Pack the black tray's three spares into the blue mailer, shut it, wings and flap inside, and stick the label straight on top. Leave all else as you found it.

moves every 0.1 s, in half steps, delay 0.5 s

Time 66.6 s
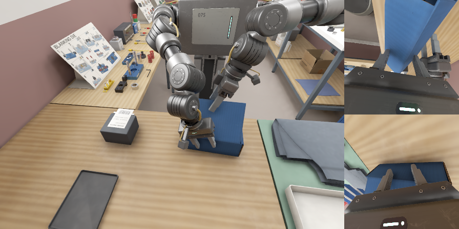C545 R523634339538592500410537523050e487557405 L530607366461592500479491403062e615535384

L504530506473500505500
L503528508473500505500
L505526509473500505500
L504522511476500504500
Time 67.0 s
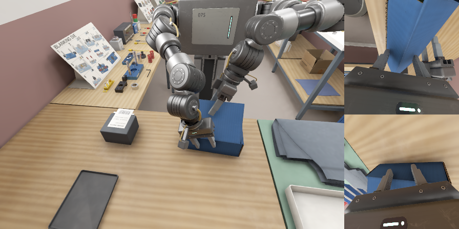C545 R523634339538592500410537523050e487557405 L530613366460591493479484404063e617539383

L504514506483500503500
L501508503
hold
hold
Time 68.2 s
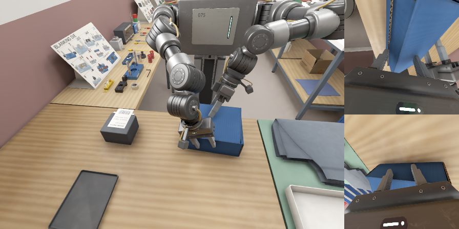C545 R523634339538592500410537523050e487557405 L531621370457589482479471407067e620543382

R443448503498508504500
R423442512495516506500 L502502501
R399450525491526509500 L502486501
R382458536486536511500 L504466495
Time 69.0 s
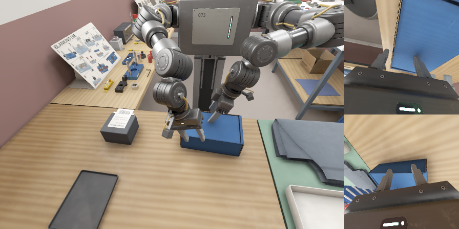C545 R510623340535593495411535529050e476548407 L532626372464593512477504403066e615548381

R409486565465560499500e389500593 L563484448499500502500
R422492569462560495500 L559484451
R434498572461560490500 L551488458498500499500
R440502573456558485500 L540490468498500499500
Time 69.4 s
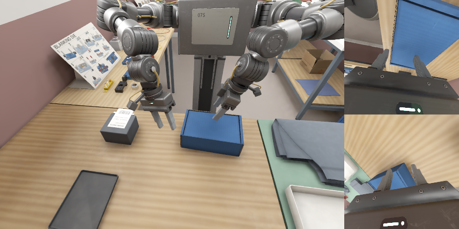C545 R485615349524593472422536551050e442539420 L537619368465593511477503403066e618543382

R442510579455552483500 L524496483
R442516583454546480500 L510498494
R448520575460536481500
R457522566468526483500
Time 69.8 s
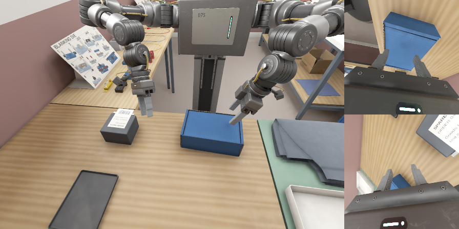C545 R467613363507582443449552569050e418539439 L549615357464593511477503403066e626540383

R467520555476518486500
R474516541482512491500
R483510525487508494500
R487506518489506495500e488572581
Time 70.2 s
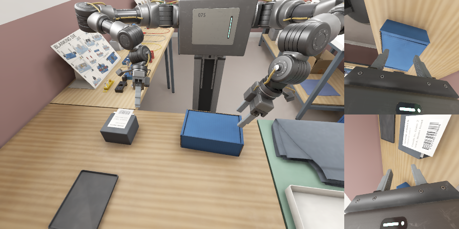C545 R455614379492560420481578560050e406548453 L553614354464593510477502403066e629539384

R492504516489504495500
R485502517490504497500
R482502518490504497500
R479506521487506496500
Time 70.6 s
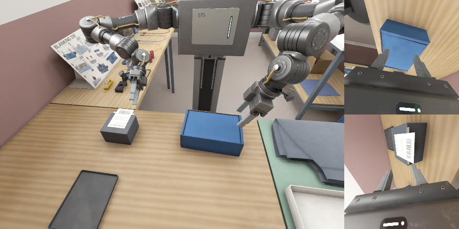C545 R449618389486548413496587549050e396566473 L553614354464593510477502403066e629539384

R473514529483508494500
R469516532483510494500
R478508518
R489502504
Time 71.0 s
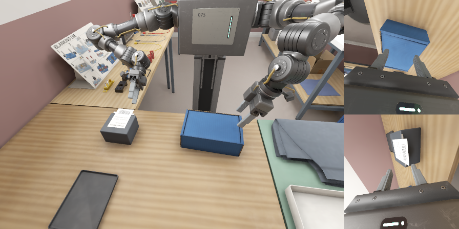C545 R446620394484543411501590544050e394581487 L553614354464593510477502403066e629539384

hold
hold
hold
hold
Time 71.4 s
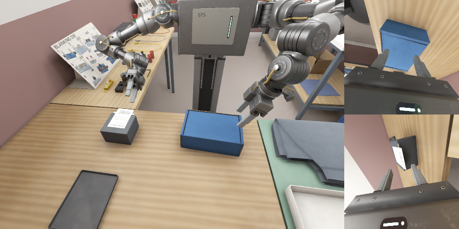C545 R442622400481536409508593536050e398596496 L553614354464593510477502403066e629539384

R497506479498500499490 L500500500500500500476
R492514456
R489518446497500501500
R490518451
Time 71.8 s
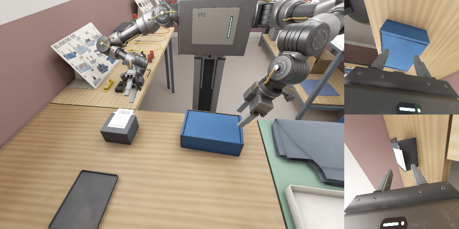C545 R441622400481535408507594534050e399598497 L553614354464593510477502403066e629539384

R493516459
R494512466
R496508480e496488485
Re497490492
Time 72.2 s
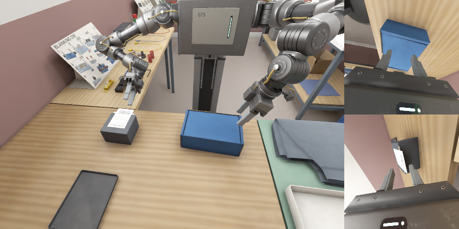C545 R440624394480534408507594533040e398597495 L553614354464593510477502403045e629539384

R500500500
hold
hold
hold
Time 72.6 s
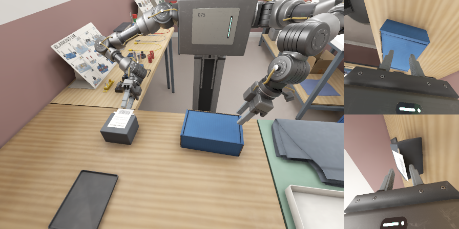C545 R438627386480533408507594532040e398596491 L553614354464593510477502403042e629539384

R500500500500500500460
hold
hold
hold
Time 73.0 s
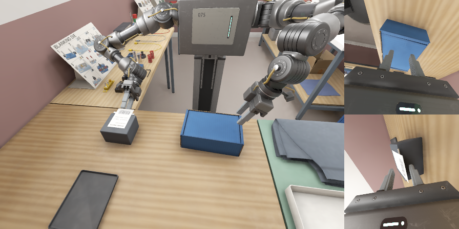C545 R438627386481533408507594533040e398595489 L553614354464593510477502403042e629539384

hold
hold
R502500501
R502484501
R504464502503498499500
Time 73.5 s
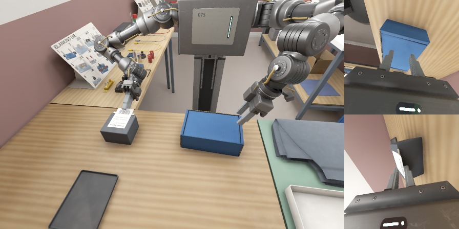C545 R438627386481533408507594533009e398595489 L553614354464593510477502403042e629539384

R514450502504494500500
R527450504508490502500
R532456502511490501500
R530460503513488502500 L500500500
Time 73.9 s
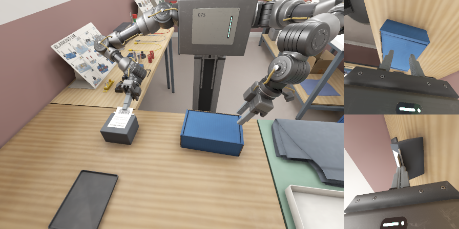C545 R438627386481533408507594533000e398595489 L553614354464593510477502403042e629539384

R536464500514484502500
R541472498516480503500
R545476495519478502500
R550480493521474503500
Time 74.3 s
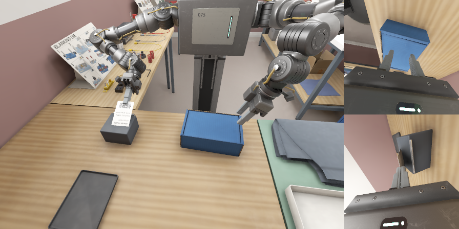C545 R442617386485536408505593536000e395586489 L553614354464593510477502403042e629539384

R563488484524464505500
R581496475527454504500
R590500470523448502500e522478442
R593502469519444498500
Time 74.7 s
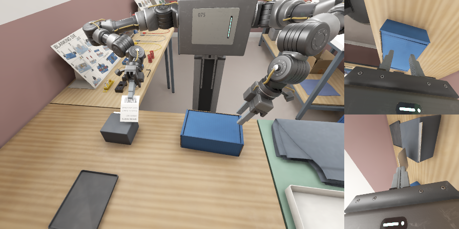C545 R450610386495544411498590545000e394573482 L553614354464593510477502403042e629539384

R593500469513442495500
R593498469508440493500
R590496470502442487500
R590498470498442486500
